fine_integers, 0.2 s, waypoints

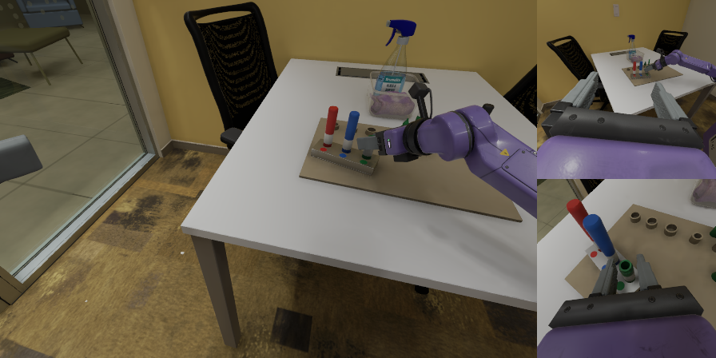R 568 -411 795, 83 10 -55, 12 -99 0, 36. L 378 139 1024, 57 -82 -8, -81 -55 -20, 94. Base. Camera 131 -25 1125, 73 -22 -65, -29 -96 0
56801,-41075,79518,-27104,-1596,-14668,3599,37760,13865,102413,16704,-10985,17196,9400,0,0,0

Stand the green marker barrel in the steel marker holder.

56464,-41183,80206,-27115,-1595,-14645,3599,37760,13862,102412,16703,-10985,17196,9400,0,4,-1
